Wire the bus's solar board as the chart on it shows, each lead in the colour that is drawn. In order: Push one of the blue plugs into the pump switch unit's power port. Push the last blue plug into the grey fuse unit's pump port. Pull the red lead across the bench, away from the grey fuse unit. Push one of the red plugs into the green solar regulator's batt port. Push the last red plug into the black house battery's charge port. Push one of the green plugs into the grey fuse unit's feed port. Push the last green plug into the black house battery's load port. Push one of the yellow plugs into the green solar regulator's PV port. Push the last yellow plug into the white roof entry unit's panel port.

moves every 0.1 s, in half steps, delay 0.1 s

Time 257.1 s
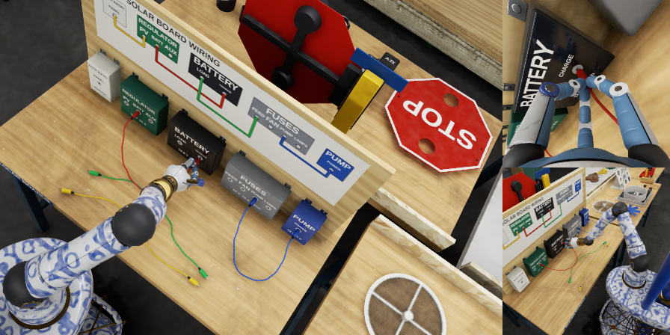C560 R527860442547551572472586456002t500492645i509503647m491503647e490762349

Ri491497496m509497496
R503500504t500501499i490496495m510497495
Rt500502499i489496495m511496495
Rt500504498i487495493m513495493
R503500508t500508496i481491489m519492489
R506500513t500510494i479490486m521490486
R511498517
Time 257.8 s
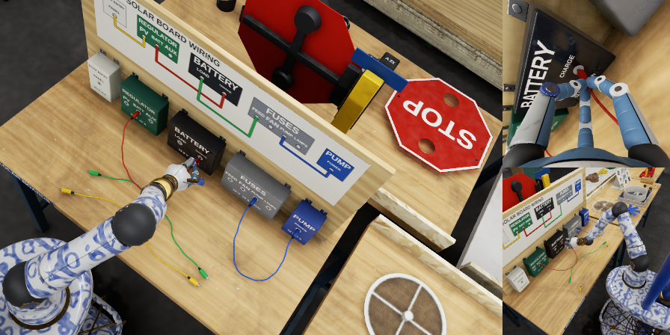C560 R527860443547552572472586456000t500494644i508503647m491502647e490763349

R513498522
R516496526
R520496529
R518496524t500507496
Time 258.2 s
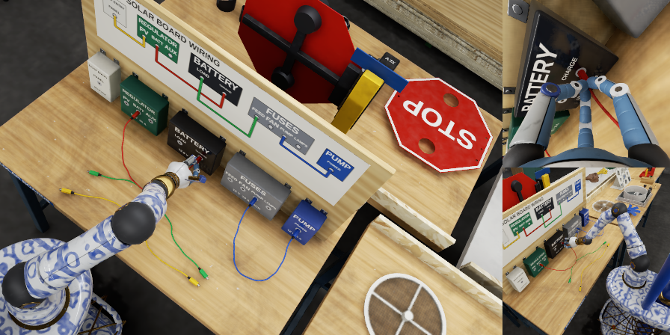C560 R528860444546553571472585456000t500496642i509506647m491505647e490763351

hold
hold
R507500509t500502499i482488489m518489489
R500502500t500499500i485490491m515491491
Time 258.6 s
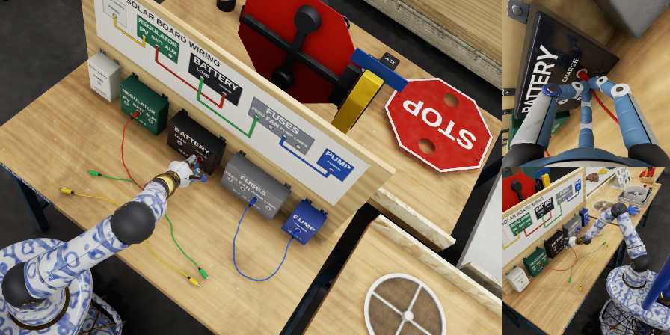C560 R528860445546553571472585456000t500497642i508506647m491505647e490763351

R495502493t500498501i487491493m513492493
R493502491t500498501i489493494m512494494
R495500493t500499501i490495495m511496495
Rt500499501i491497495m510498495
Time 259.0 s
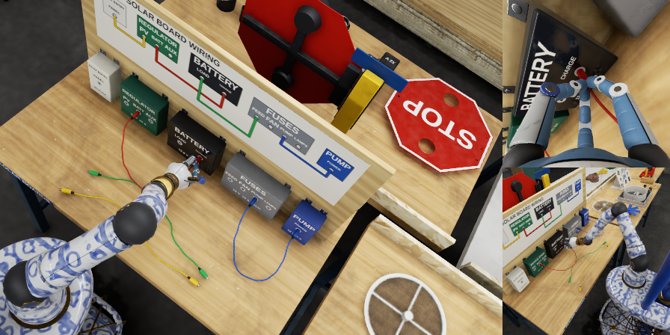C560 R527860443547551572473586457001t500493644i509503647m491502647e490763350

Rm509498496
Ri491497496
Rt500499501i492498496m509499496
Rt500495501i497501497m504501497
Rt500488502i506506499m495507499
Rt500484502i512509499m489510499
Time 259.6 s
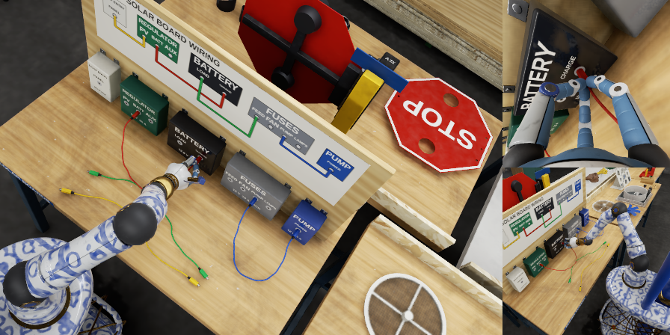C560 R527860443547551572473586457006t500488645i510504646m490503646e490763349

Rt500487501i513510500m487510500
R500500498i509506500m490506500
Rm496503500
hold
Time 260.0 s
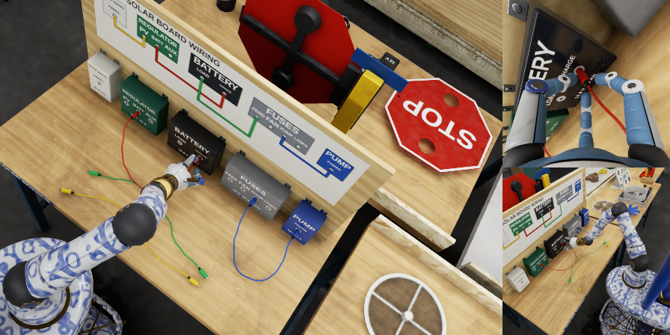C560 R527860443547551572473586457034t500475646i521512646m478512646e490763349

R497498496
R490492473500502500500
R481484450500506502500
R480484444498518502500
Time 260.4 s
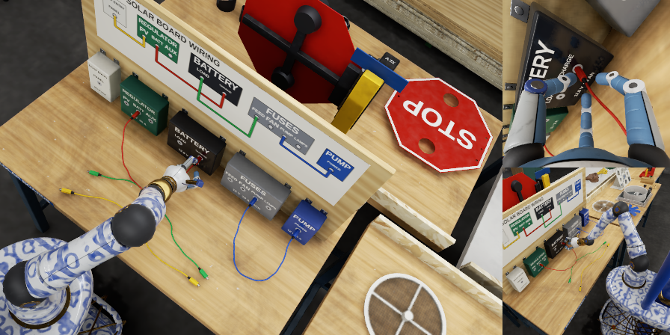C560 R525858437548551571471586457034t500475646i522513646m479513646e489760346

R487488451498530502500
R491492455496536503500
R495492452496538503500
R497494454496538503500
